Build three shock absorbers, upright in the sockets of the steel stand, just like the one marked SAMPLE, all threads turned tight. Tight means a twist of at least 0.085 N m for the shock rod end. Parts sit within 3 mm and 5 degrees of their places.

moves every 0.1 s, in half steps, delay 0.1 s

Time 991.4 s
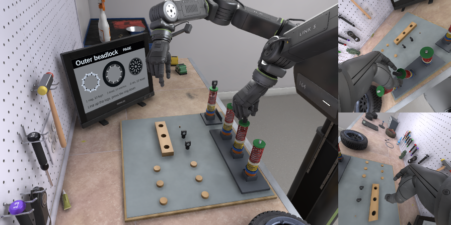C534 R498585425517598494467500406028t513511604i513568605m505536562r492534555l482533550e552547499 L559601400526596510590472534016t512481604i513441606m505464562r492466555l482467550e596508350

L504500498500420500500
hold
L504500498
hold
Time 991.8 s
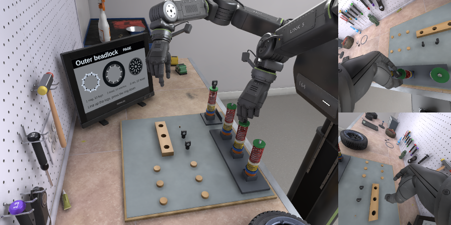C534 R498585425517598494467500406028t513511604i513568605m505536562r492534555l482533550e552547499 L559601400519596521565472570016t512481604i513441606m505464562r492466556l482467550e593509352

hold
Lt500497500i500504500
Lt500495500i500506500
L504498498500502500500i500506500
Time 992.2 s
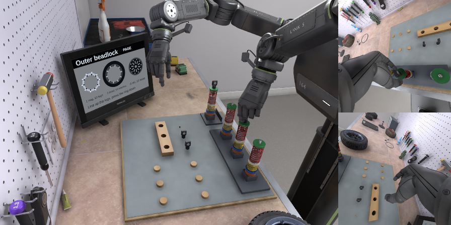C534 R498585425517598494467500406028t513511604i513568605m505536562r492534555l482533550e552547499 L559601400519596521565472570014t512480604i513442606m505464562r492466556l482467550e593509352

L504498498t500496500i500506499
Lt500499500i500504499
L502500499500506500500t501493498i502510497r500500499
L502500499500524500500t501486496i502515495m500500498r500500497l500500498
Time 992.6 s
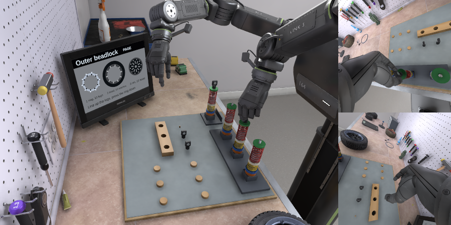C534 R498585425517598494467500406028t513511604i513568605m505536562r492534555l482533550e552547499 L559601400519596520566472570011t513478605i513446606m505464562r492466556l482467550e593509351

L500500500500550500500t502482494i503518493m500500497
L501498502500588500500
L502498504501618502500t501482494m500500497r500500498l501500498e500530431
L502498506503638501500i503517494r500500498
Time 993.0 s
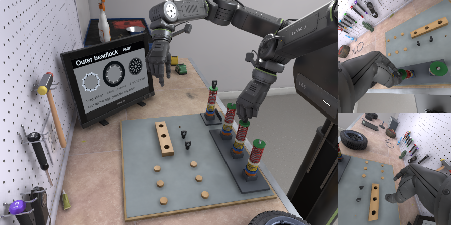C534 R498585425517598494467500406028t513511604i513568605m505536562r492534555l482533550e552547499 L559601400526596511588472538008t513476604i513448605m505464559r492466552l482467548e593512345

L504498505503646501500m500500497r500500498l500500498e501550418
L504498505501648502500
L504498505501648502500m500500497r500500498l500500498
L506498504501648502500
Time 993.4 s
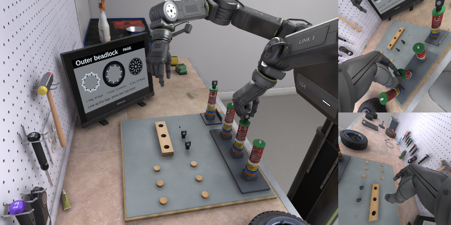C534 R498585425517598494467500406028t513511604i513568605m505536562r492534555l482533550e552547499 L559601401527596491591472470008t513476604i513447605m505464556r492467551l482467546e593521332

L505498502500648500500e478580446
L507500501500650500500i503518493m500499498r500499498l500499499
L507500501500650500500
L509500501502650499500e460576492
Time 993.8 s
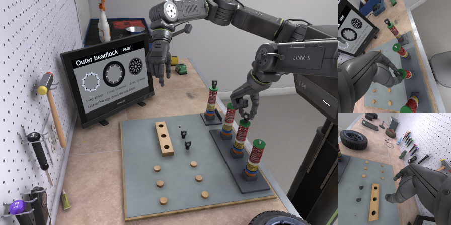C534 R498585425517598494467500406028t513511604i513568605m505536562r492534555l482533550e552547499 L559601401509596473530472409009t513476604i513447605m505463553r492466548l482466544e589534325

L508498499502650499500e459568506
L508498499502650499500t500483494r499499499l500499499e459550521
L508498499502644499500e465516536
L506498500502604499500e478492535
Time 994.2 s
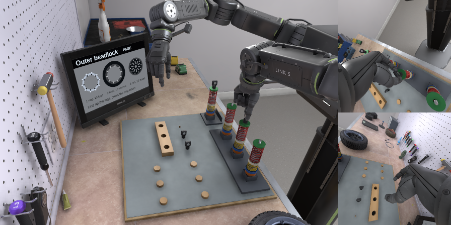C534 R498585425517598494467500406028t513511604i513568605m505536562r492534555l482533550e552547499 L560601400489596475461472412009t513476604i513447605m505463553r492465547l482466543e583542327

L504498500500558500500
hold
hold
hold
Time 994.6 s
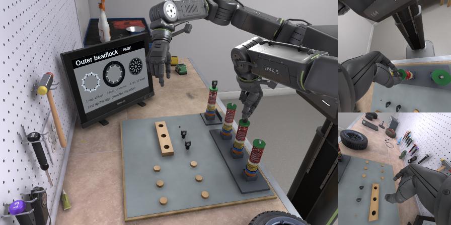C534 R498585425517598494467500406028t513511604i513568605m505536562r492534555l482533550e552547499 L560601401482596480433473431008t513476604i513447605m505463553r491465547l482465543e581540330

hold
L502498499t500491498i501509498
Lt500499500i500501500
Lt500501500i500499500
L502498499501494502500t500502500i500499500
L502498499500476500500t500502500i500498500
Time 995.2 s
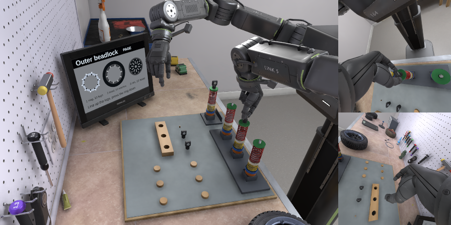C534 R498585425517598494467500406028t513511604i513568605m505536562r492534555l482533550e552547499 L560601401481596480433473431012t512478604i513445606m505463553r491465547l482465543e581540330

L500498500500450500500t500502500i500498500
L498498501500412500500t500503500i500497500e526474483
L498500501500382500500t500501500m500501502r500500501l500500501
L498498501500362500500t500501500m500500505r500501505l501502502e543438489
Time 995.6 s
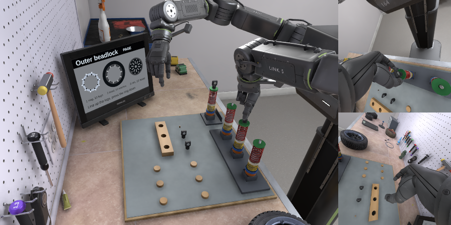C534 R498585425517598494467500406028t513511604i513568605m505536562r492534555l482533550e552548499 L559601401491596474466472410015t512480604i513442606m505463553r491465547l482465543e585537327

L498498501500354500500m500500505l500502504
L498498501501352502500m500500505e548410522
L497498499501352502500m500500502r500500503e548400545
L497498499501352502500m500500502l500500501e540406557
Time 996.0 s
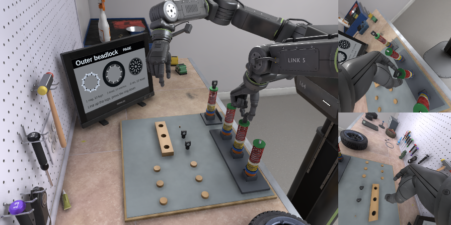C534 R498585424517598494467500406028t513511604i513568605m505536562r492534555l482533550e552547499 L559601400513596475543472414016t512480604i513441606m505463559r491466552l482467547e592523329

L498496496502350499500m500500502l501500501e528428558
L498498496502350499500i500500499r500500502l501500501e515446559
L500498494500348500500m500500502l501500501
L500498494501350502500m500500502l500500501e499464567
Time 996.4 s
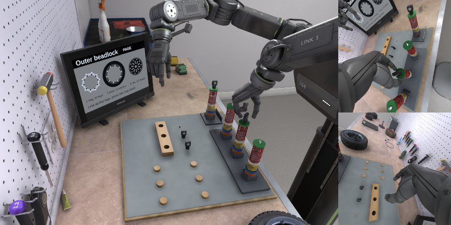C534 R498585425517598494467500406028t513511604i513568605m505536562r492534555l482533550e552547499 L559601400528596493592471474016t512480604i513442605m505463561r492466555l482467548e597512339

L502498495499350503500i500499500l500500502
L504498494499350503500e486484566
L505498496498358501500e475502549
L503500497500396500500
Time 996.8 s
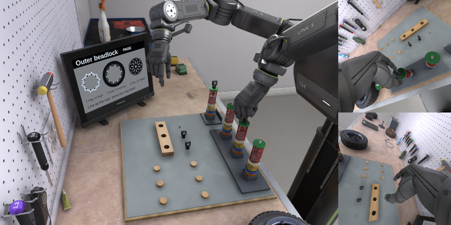C534 R498585425517598494467500406028t513511604i513568605m505536562r492534555l482533550e552547499 L559601400524596515581472552016t512480604i513441605m505463562r492466555l482467550e595508350

L503500497500442500500
hold
hold
hold
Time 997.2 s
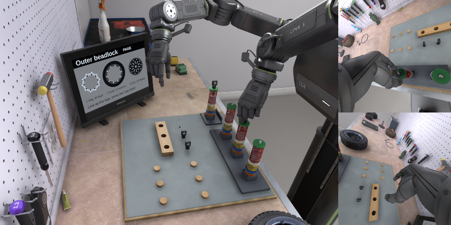C534 R498585425517598494467500406028t513511604i513568605m505536562r492534555l482533550e552548499 L559601400519596521565472571016t512480604i513441605m505463562r492466555l482467550e594509351

hold
L503500501t500495500i500504500
Li500509500
L503500501500502500500i500505500
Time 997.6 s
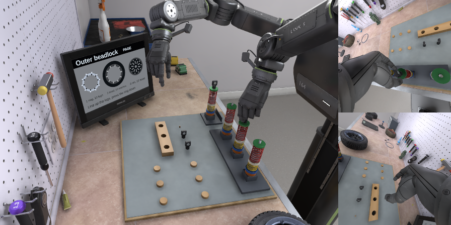C534 R498585425517598494467500406028t513511604i513568605m505536562r492534555l482533550e552548499 L559601400519596520565472571011t512477604i513444605m506463562r492466555l482467550e594509352

Lt500496500i500502500
Lt501496499i501503499
L502498499500506500500t501489497i502511497m500500498r500500498l500500498
L502500499500524500500t502484495i503517494m500500497
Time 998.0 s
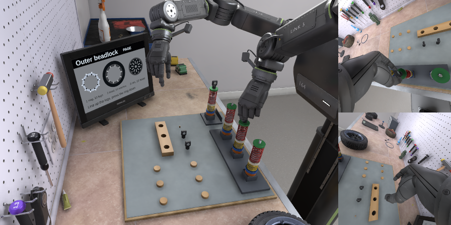C534 R498585425517598494467500406028t513511604i513568605m505536562r492534555l482533550e552548499 L559601400519596520566472570009t513476604i513445605m506463562r492466555l482467550e593509352

L501500502500550500500t501484495i502518494r500500497l501500498
L502500504500588500500t501483495i502518494m500500497l501499498
L502498504501618502500t501483494m500500497r500500498
L502498504503638501500i503516494r500500498l500500498e498544416
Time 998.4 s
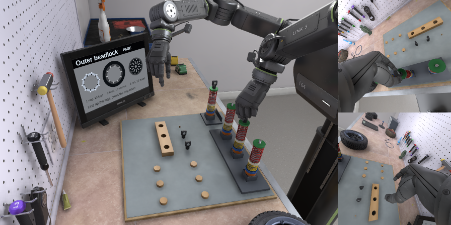C534 R498585425517598494467500406028t513511604i513568605m505536562r492534555l482533550e552548499 L559601401527596508591472529008t513475604i513447605m506463557r492466552l482466547e593512345

L503498503503646501500m500500497r500500498l500500498
L504500505503648501500
L504500505501648502500i503517494m500500498r500500498l500499498e490568428
L504500505501648502500m500500498r500499498
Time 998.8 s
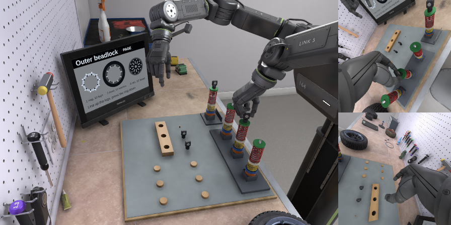C534 R498585425517598494467500406028t513511604i513568605m505536562r492534555l482533550e552547499 L559601401525596486583472452008t513475604i514447605m506463555r492466550l482466544e593521331

L506498504501650502500
L507498501500650500500
L507500501500650500500m500499499r500499499l500499499e465580478
L508500499502650499500
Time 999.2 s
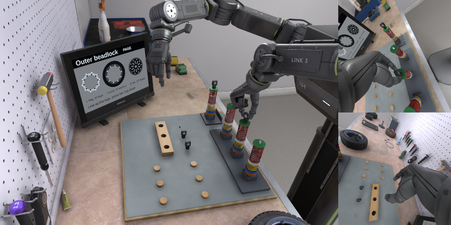C534 R498585425517598494467500406028t513511604i513568605m505536562r492534555l482533550e552547499 L559601401506596472520472406008t513475604i514446605m506463553r492465548l482465543e589534324

L508500499502650499500e460564508
L508498499502650499500e458550524
L508500499503642501500e465518536
L506500500500604500500e475498534
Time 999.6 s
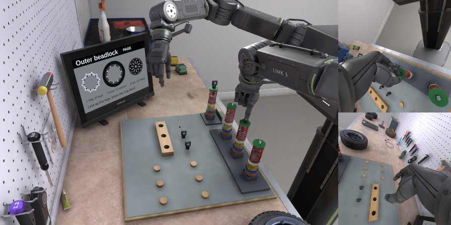C534 R498585425517598494467500406028t513511604i513568605m505536562r492534555l482533550e552547499 L560601401485596478445473421008t513475604i514446605m506462553r492465548l482465543e583542327

L504500500500558500500
hold
hold
hold
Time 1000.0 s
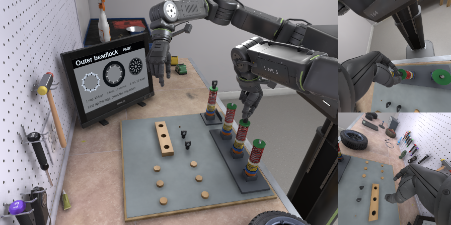C534 R498585425517598494467500406028t513511604i513568605m505536562r492534555l482533550e552547499 L560601401482596480433473431008t513475604i514446605m506462553r492465548l482465543e581541329

hold
Lt501492498i501509498
Lt500501500i500501500
Li500499500
L502500499500496500500t500501500i500499500
L502500499500478500500t500501500i500498500
L502500499500456500500t500502500i500497500e513486490
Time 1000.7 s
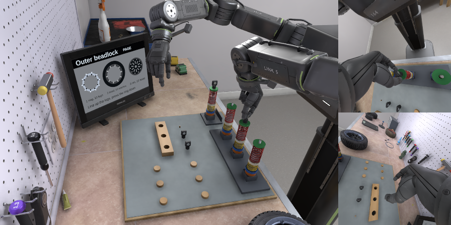C534 R498585425517598494467500406028t513511604i513568605m505536562r492534555l482533550e552547499 L560601401482596480435473429012t513477604i514444606m506462553r492465548l482465543e581541329

L500500500501424502500t500502500
L498498501500400500500i500499500e532462483
L498498501500382500500t500501500m500500501r500500501l500500501
L498498501500374500500t500501500i500499500m500501504r500502502l500502502e540440497
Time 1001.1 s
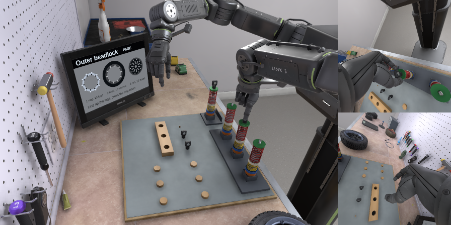C534 R498585425517598494467500406028t513511604i513568605m505536562r492534555l482533550e552547499 L559601401496596472485472405015t513479604i514442606m506462553r492465548l482465543e586536327

L498498501500372500500t500501500m500500505r500501505l500501502
L498498501500372500500t500501500i499499500m500500505l501502504e540420525
L497498499500372500500m500500505r500500503
L499498498501378502500r500501502l500500502
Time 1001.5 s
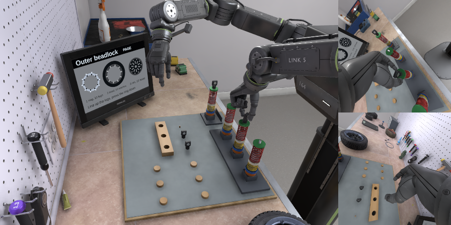C534 R498585425517598494467500406028t513511604i513568605m505536562r492534555l482533550e552548499 L559601401516596476551471419016t513480604i513441606m506463560r492466553l482467547e592523330

L499498498501412502500m500501503r500500502l500500501e528434547
L502498499501450502500r500500502l500500501
L502498499
Lr500500501l500500501
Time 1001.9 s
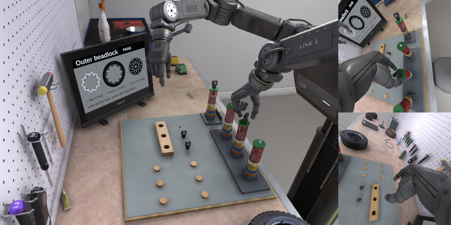C534 R498585425517598494467500406028t513511604i513568605m505536562r492534555l482533550e552548499 L559601401521596482573472438015t513480604i513441606m506464562r492466555l482467548e596515336

Ll500500501
Ll500500501
Lt500496500i500506500
L503498501
L501498502500502500500t500496500i500506500
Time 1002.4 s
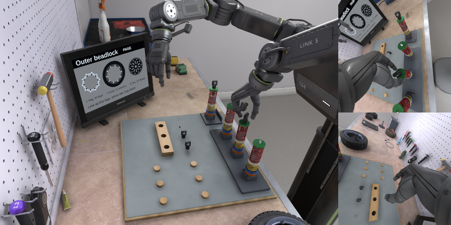C534 R498585425517598494467500406028t513511604i513568605m505536562r492534555l482533550e552548499 L559601401521596482573472438013t513478604i513444606m506464562r492466555l482467549e596514336

Lt500496500i501506500
Li501506500
L502500499t500497500i501506500
L502500499500502500500t500496500i501506500
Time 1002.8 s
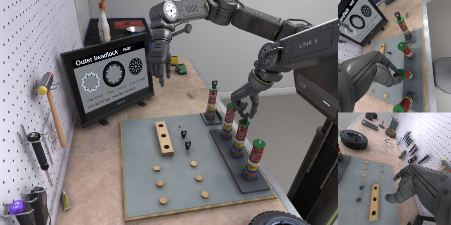C534 R498585425517598494467500406028t513511604i513568605m505536562r492534555l482533550e552548499 L559601401521596482573472437004t513474604i514451606m506464562r492466555l482467549e596515336

Lt500496500i501506499
L504500498500514500500t500499500i500503499
L504500500500536500500t501489496i502513494m500500499r500500499
L504500500500564500500t502478491i504522489m500500497r500500497l501500498
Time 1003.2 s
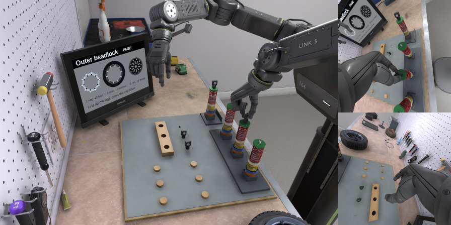C534 R498585425517598494467500406028t513511604i513568605m505536562r492534555l482533550e552548499 L559601401520596481570472435003t513473605i514453606m506464562r492466555l482467549e595517334

L505500502502588499500t503471486i506528484e469568456
L506498500502606499500m500500497
L506498500502614499500m500500497r500500498l500500498
L508498499501606502500r500500498e465568482
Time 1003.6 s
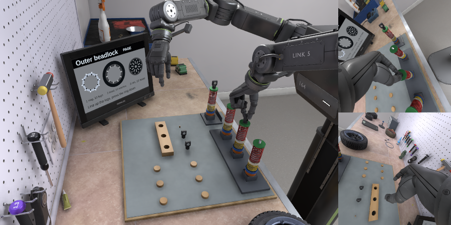C534 R498585425517598494467500406028t513511604i513568605m505536562r492534555l482533550e552547499 L559601401508596473524472407000t515471604i514455605m506464558r492466552l482467547e590528327

L506498500501586502500t501473487m500500497r500500498l500500498e472550494
L506498500500566500500
L506498500500554500500t498473487i506528484m500500497r500500498l500499498
L506500500500552500500
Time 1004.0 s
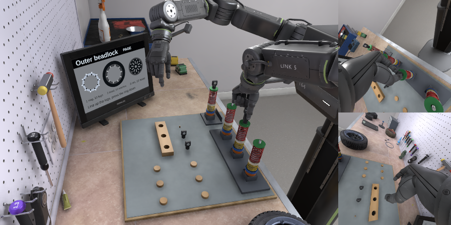C534 R498585425517598494467500406028t513511604i513568605m505536562r492534555l482533550e552547499 L559601401495596473482473405000t517471604i514455605m506464555r492466550l482467545e586535326

L504500498500550500500
L504500498500550500500t497473487m500499499r500499498l500499499e483516511
L504498498500550500500
L504498498498550501500
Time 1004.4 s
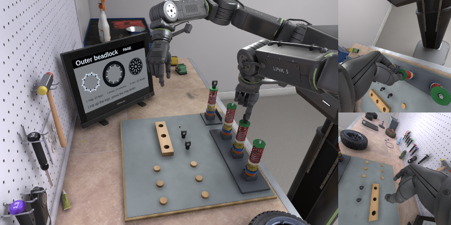C534 R498585425517598494467500406028t513511604i513568605m505536562r492534555l482533550e552547499 L559601401489596476460473412000t518471604i514455605m506463553r492466548l482466544e584538327

L506498498498550501500t496473487r499499499l500499499
L506500498498548501500
L506500498500548500500t494474487i506529483e485506517
L504500498500540500500
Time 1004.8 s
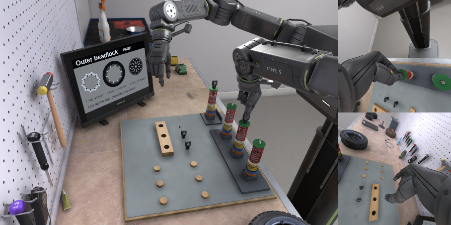C534 R498585425517598494467500406028t513511604i513568605m505536562r492534555l482533550e552547499 L559601401482596480437473427000t518471604i514455605m506463553r491465547l482464543e582541329

L504498498498526501500
hold
hold
hold
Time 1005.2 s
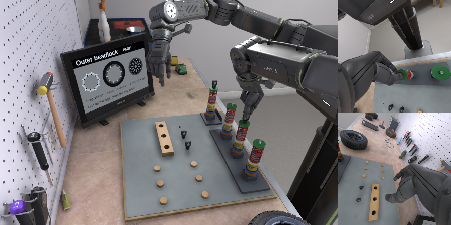C534 R498585425517598494467500406028t513511604i513568605m505536562r492534555l482533550e552547499 L559601401479596482427473437000t518471604i514455605m506463553r491465547l482464543e581540330

Lt495480491i505523488r500499500
Lt497493498i501508497
Lt500501500i500499500r500501500
Lt500501500i500499500r500501500
L502500499500498500500t500502500i500499500
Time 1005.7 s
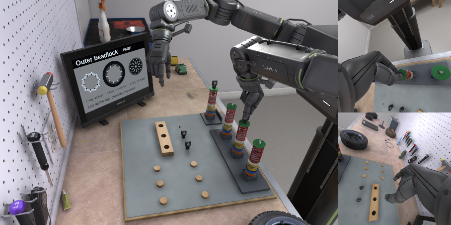C534 R498585425517598494467500406028t513511604i513568605m505536562r492534555l482533550e552547499 L559601401479596482427473437003t519473604i513453606m506463553r491465547l482464543e581540330

Lt499502500i500498500
L502500499t498505500i499493499m500500501r500500501l500501501
L502496499500498500500t495512500i499486499m500501504r500501503l500502504
L503482503t495512500i499485499m500501503r500499504l500501503e502486506
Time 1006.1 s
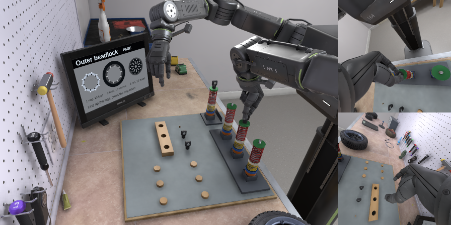C534 R498585425517598494467500406028t513511604i513568605m505536562r492534555l482533550e552547499 L559601401480596482428473436011t517478604i513446605m506463554r491466548l481465544e581540330

L502468510500494500500t496507500i500491500m499501506r500501505l501501504e506472510
L485476521501478497500t498501500m499500505e499474520
L461496531503454497500t499499500m500500505r500501503e489488526
L438518538507424495500l500500501e483502526
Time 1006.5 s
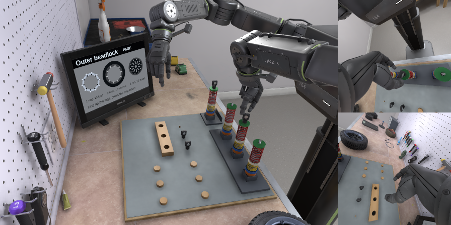C534 R498585425517598494467500406028t513511604i513568605m505536562r492534555l482533550e552547499 L557598404483597480435474429022t513484604i513437605m505464561r492466553l482466548e581536333

L424532542511400495500r500500502l500500501e485504521
L423536540514384497500l500500501e490498519
L427536538514376498500l500500501e497486519
L434536533515374500500r500500501e503466529
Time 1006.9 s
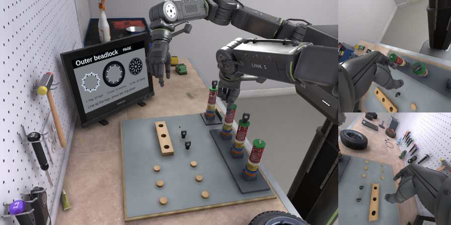C534 R498585425517598494467500406028t513511604i513568605m505536562r492534555l482533550e552547499 L545603410498598480486480403021t513484604i513437605m506464562r492466555l482466549e579536337

L437536532517374504500e507442549
L443536530516376507500e511422580
L447534528515380509500e513414611
L456530524512396508500e516418636
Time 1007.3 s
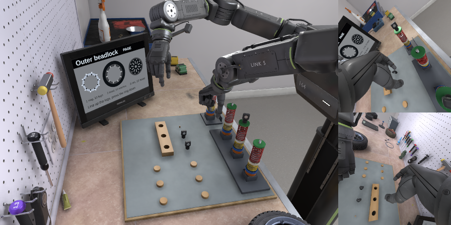C534 R498585425517598494467500406028t513511604i513568605m505536562r492534555l482533550e552547499 L535610416507599489552487416021t513484604i513437605m506464562r492466555l482466549e580525348

L464526519510416509500e522426655
L472522516507430508500e524444654
L475522512505436507500e511476617
L468532517504422509500e475528551
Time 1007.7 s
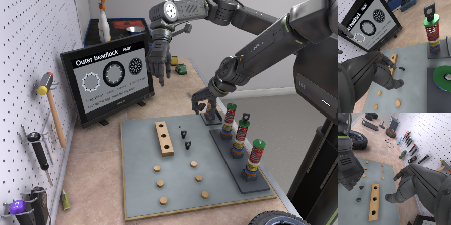C534 R498585425517598494467500406028t513511604i513568605m505536562r492534555l482533550e552547499 L529614419506600497587493450021t513484604i513437605m506464562r492466555l482466549e584515371

L455544522503404512500e439580505
L441564530502392516500e415626498
L436582533502394516500e411656515
L450588527501420513500e428652519
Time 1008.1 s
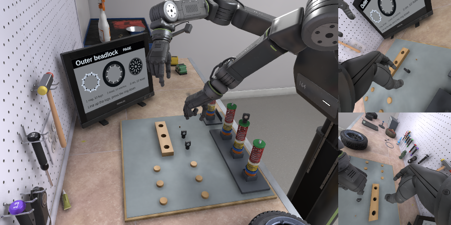C534 R498585424517598494467500406028t513511604i513568605m505536562r492534555l482533550e552547499 L519625424500600500600500505021t513484604i513437605m506464562r492466555l482466549e573530372

L471582518501452508500e450628510
L490558506e472584501
Le486546497
hold
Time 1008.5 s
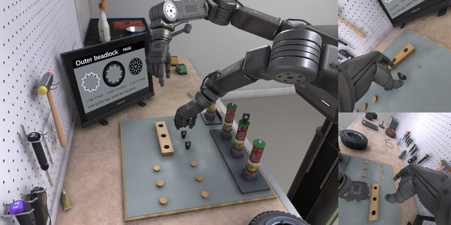C534 R498585425517598494467500406028t513511604i513568605m505536562r492534555l482533550e552547499 L516634426498600500598502519021t513484604i513437605m506464562r492466555l482466549e566547373

hold
hold
hold
L504510498t500496500i500504500l501501501
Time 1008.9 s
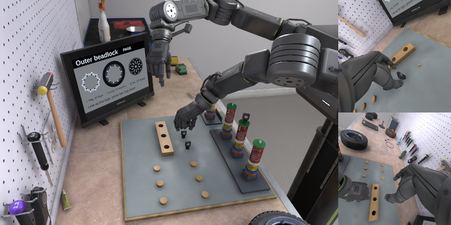C534 R498585425517598494467500406028t513511604i513568605m505536562r492534555l482533550e552547499 L516634426498600500598502519021t513484604i513437605m506464562r492466555l482466549e566547373

L503518497t500495500e493528494
L503522497i500504500e492534490
L501520497t500496500i500504500e493534488
Lt500496500i500504500e495524493
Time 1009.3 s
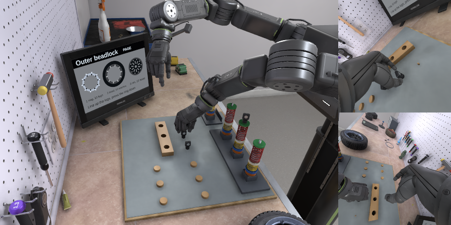C534 R498585425517598494467500406028t513511604i513568605m505536562r492534555l482533550e552547499 L516638426498600500598502519013t513479604i513442605m506464562r492467556l482467550e565551372

L503506497i500504500
Lt500496500i500504500
Lt499496500i500504500
Li500501500
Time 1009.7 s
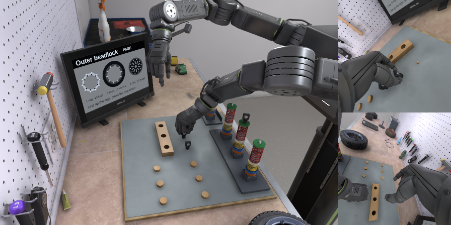C534 R498585425517598494467500406028t513511604i513568605m505536562r492534555l482533550e552547499 L517639426498600500598502519009t513476605i513445606m506464562r492467556l482467550e565552372

Lt500497499i501505499
Lt501492497i501510497m500500498r500500498l500500498
Lt502488496i502514495m500500497
Lr500500497
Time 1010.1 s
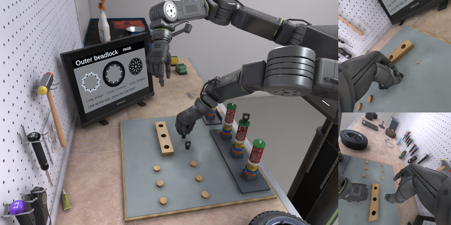C534 R498585425517598494467500406028t513511604i513568605m505536562r492534555l482533550e552547499 L517639426498600500598502519007t513475604i513447605m506464560r492467554l482467549e565552372

Lt501487496i502513496m500500497l501500498
L502488499m500500497r500500498
L502468499r500500498l501500498e500500483
L505448496m500500497r500500498l500500498e501498470
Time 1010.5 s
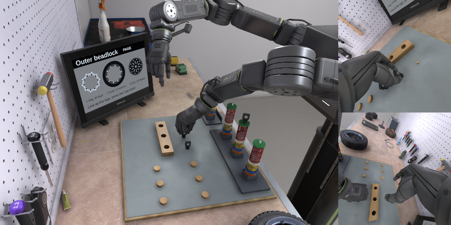C534 R498585425517598494467500406028t513511604i513568605m505536562r492534555l482533550e552547499 L516636426498600500598502519007t513474604i513447605m506464557r492467552l483467546e565552371

L510438492500498500500e502494462
L523436476500490500500m500500497r500500498l500500498e507478463
L543434457500476500500e513458462
L564430435500458500500e522432465
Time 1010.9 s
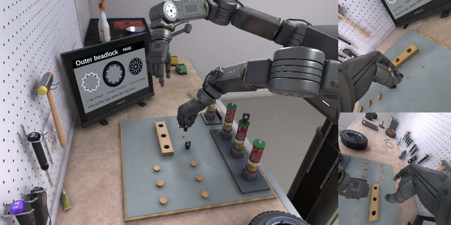C534 R498585425517598494467500406028t513511604i513568605m505536562r492534555l482533550e552547499 L520626422498600500597502526007t513474604i513447605m506463554r492467550l482467544e566548364

L580426420500440500500m500499499r500499498l500499499e534402484
L591424409499424498500e548382500
L595424405497412499500e560372519
L596426403497406497500e571374525
